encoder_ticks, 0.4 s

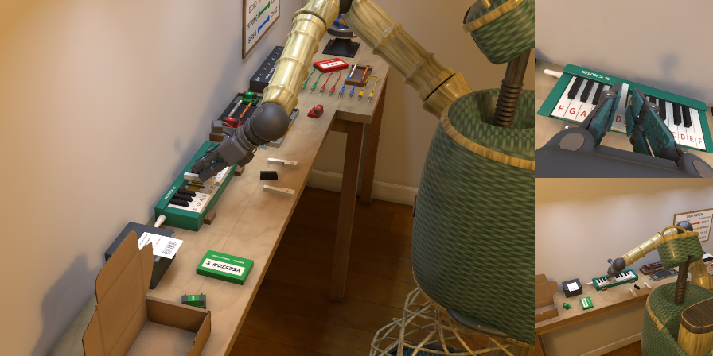R joints 124 21 65 120 65 73 106, 720 56 96, 72 -3 -69, -4 -100 0, 18. Torso joints 472. Camera 240 1367 973, 20 -82 -54, -97 -25 3
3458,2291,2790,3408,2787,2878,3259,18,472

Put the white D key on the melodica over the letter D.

3451,2289,2784,3410,2776,2877,3268,11,472
